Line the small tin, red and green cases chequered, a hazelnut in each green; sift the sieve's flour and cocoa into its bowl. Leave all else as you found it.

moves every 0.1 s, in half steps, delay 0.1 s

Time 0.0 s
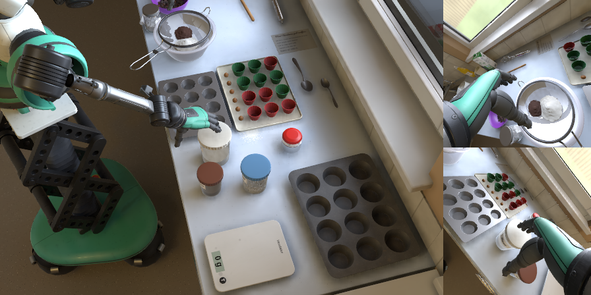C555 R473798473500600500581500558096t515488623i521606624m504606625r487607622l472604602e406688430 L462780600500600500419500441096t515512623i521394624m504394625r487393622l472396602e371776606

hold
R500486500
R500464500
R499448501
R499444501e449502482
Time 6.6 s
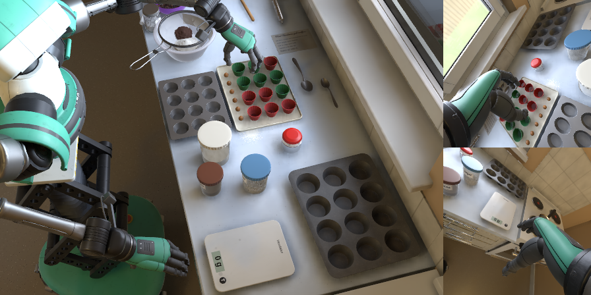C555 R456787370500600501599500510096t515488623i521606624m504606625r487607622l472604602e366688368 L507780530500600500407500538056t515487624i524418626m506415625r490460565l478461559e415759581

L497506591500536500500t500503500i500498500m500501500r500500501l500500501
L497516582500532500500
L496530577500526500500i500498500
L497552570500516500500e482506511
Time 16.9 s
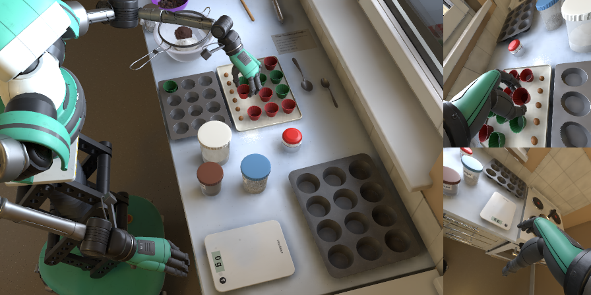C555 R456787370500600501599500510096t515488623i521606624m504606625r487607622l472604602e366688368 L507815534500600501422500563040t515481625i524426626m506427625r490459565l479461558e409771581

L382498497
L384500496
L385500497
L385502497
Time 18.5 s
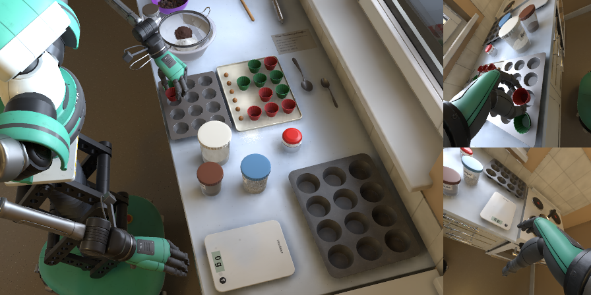C555 R456787370500600501599500510096t515488623i521606624m504606625r487607622l472604602e366688368 L452819532501600500422501563038t515480625i524427626m506429625r490459565l479461559e371747599

L503532497
L501526499
L500516500t500499500
L500508500t500501500i500499500m500499500
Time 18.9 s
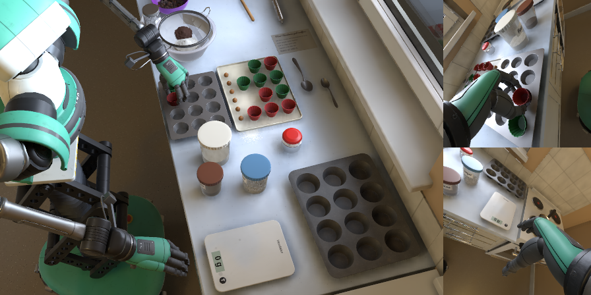C555 R456787370500600500599500510096t515488623i521606624m504606625r487607622l472604602e366688368 L453825532500600500422501563038t515480625i524427626m506429625r490459565l479461559e372751598

Lt500502500i500498500m500498500
Lt500503500i500497500m500497500
Lt500503500i500497500m500497500
Lt500505500i500494500m500494500
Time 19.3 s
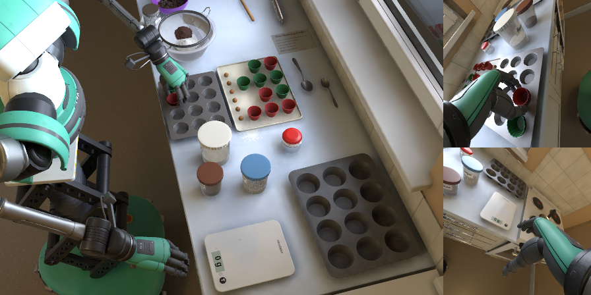C555 R456787370500600500599500510096t515488623i521606624m504606625r487607622l472604602e366688368 L453825532500600500422501563043t515483625i524424626m506426625r490459565l479461559e372751598

Lt500506500i500493500m500492500
hold
hold
hold
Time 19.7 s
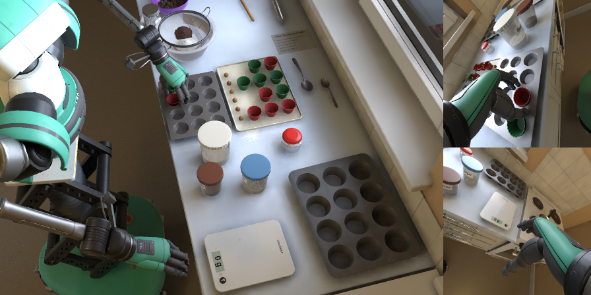C555 R456787370500600501599500510096t515488623i521606624m504606625r487607622l472604602e366688368 L453825532500600500422501563056t515489625i524418626m506418625r490459565l479461559e372751598

hold
L501482501
L510468504t500501500i500499500m500499500
L541468514
L572480524
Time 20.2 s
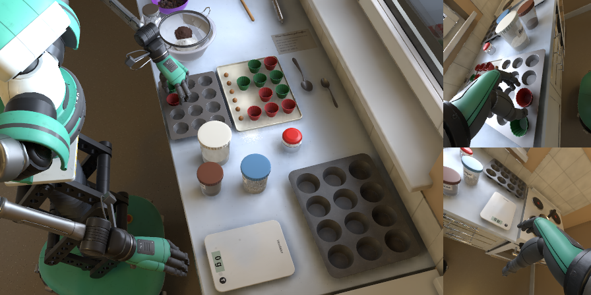C555 R456787370500600501599500510096t515488623i521606624m504606625r487607622l472604602e366688368 L454821533500600500422501563057t515489625i524417626m506418625r490459565l479461559e373751598

L594492530
L600498532e560554481
L601502533501500501500
L598500534
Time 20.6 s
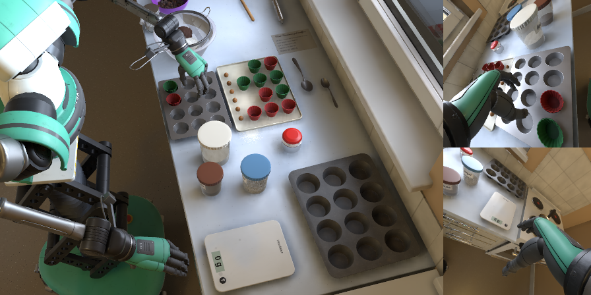C555 R456787370500600500599500510096t515488623i521606624m504606625r487607622l472604602e366688368 L474820539500600500422500563058t515490625i524417626m506417625r490459565l479461559e385762594

L597500532
L597500532
L600502532
L597500532501500499500
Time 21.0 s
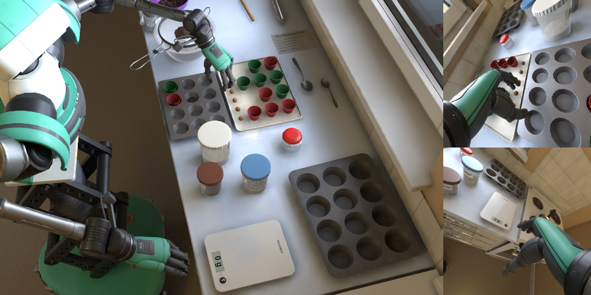C555 R456787370500600500599500510096t515488623i521606624m504606625r487607622l472604602e366688368 L494820546499600500422499563058t515490625i524417626m506417625r490459565l479461559e400770587

L582500527
L564500522
L538500515
L516500506
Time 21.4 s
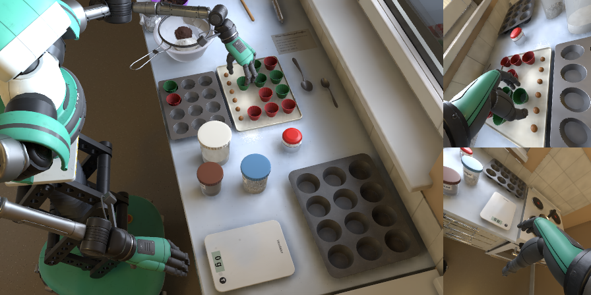C555 R456787370500600500599500510096t515488623i521606624m504606625r487607622l472604602e366688368 L510820551499600500422499563058t515490625i524417626m506417625r490459565l479461559e411771579

hold
hold
hold
hold
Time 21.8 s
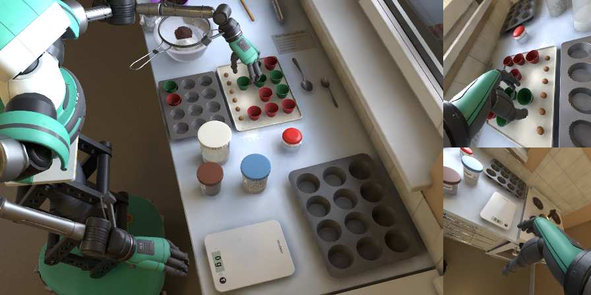C555 R456787370500600500599500510096t515488623i521606624m504606625r487607622l472604602e366688368 L511820551500600500422500563058t515490625i524417626m506417625r490459565l479461559e411771579

L503508497
L504516496
L504524496
L501524499t500499500i500501500m500503500
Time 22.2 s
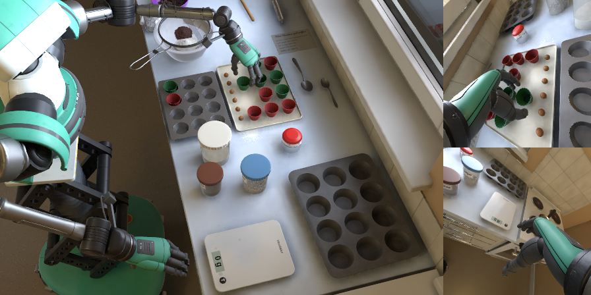C555 R456787370500600501599500510096t515488623i521606624m504606625r487607622l472604602e366688368 L511823551500600500422499563058t515490625i524417626m506417625r490459565l479461559e412772578

L499518499t500493500i500507500m500505500
L500508500t500496500i500504500m500505500
L500502500t500496500i500505500m500505500
Lt500496500i500504500m500504500
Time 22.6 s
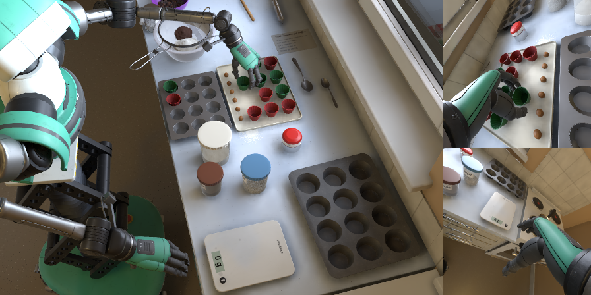C555 R456787370500600500599500510096t515488623i521606624m504606625r487607622l472604602e366688368 L511825551500600500422500563048t515485625i524422626m506423625r490459565l479461559e412773577

hold
Lt500499499i499503499
L500496500t500498500
L500478500t500498499i500503499
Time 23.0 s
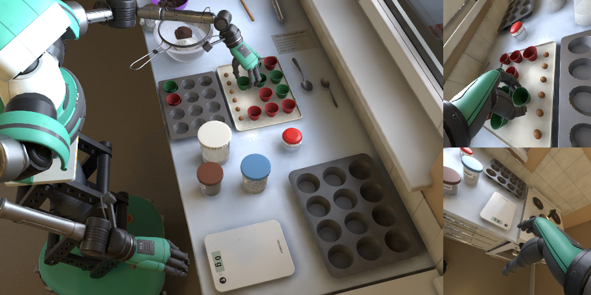C555 R456787370500600500599500510096t515488623i521606624m504606625r487607622l472604602e366688368 L511825551500600500422500563042t515483625i523426625m506425625r490459565l479461559e412773577

L494458498i500502500m500501500r500500499e497480513
L472448483l500500499
L446450468t500499500
L418472454
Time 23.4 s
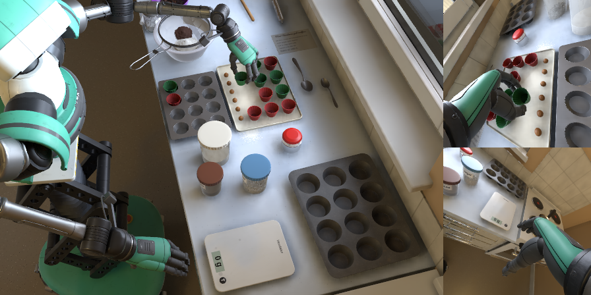C555 R456787370500600501599500510096t515488623i521606624m504606625r487607622l472604602e366687368 L506816547500600501422500563040t515481624i524427625m506426625r490459565l479461558e407770582

L404488445
L400498441i500501500
L400500441i500499500
L398500440i500501500
